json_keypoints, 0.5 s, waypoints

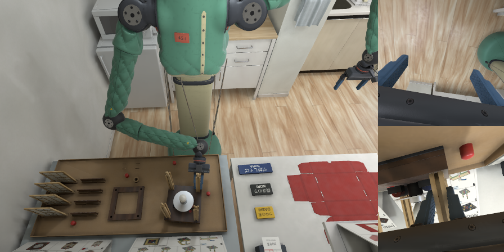R 625 30 77, 91 -6 -42, 7 100 0, 21. L 150 848 316, 0 0 -100, 0 -100 0, 110. Base. Camera 983 25 1146, -57 -4 -82, -2 100 -3
{"right": {"points": [515.9, 37.9, 126.8, 623.4, 9.9, 76.9, 626.3, 50.8, 77.0]}, "left": {"points": [149.8, 848.3, 435.8, 149.5, 783.1, 316.0, 149.6, 913.1, 315.7]}, "base": [0.0, 0.0, 0.000]}

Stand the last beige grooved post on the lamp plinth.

{"right": {"points": [512.6, 37.6, 127.6, 619.5, 3.1, 77.6, 623.3, 57.0, 77.8]}, "left": {"points": [149.8, 848.2, 435.8, 149.5, 783.1, 315.9, 149.6, 913.1, 315.8]}}
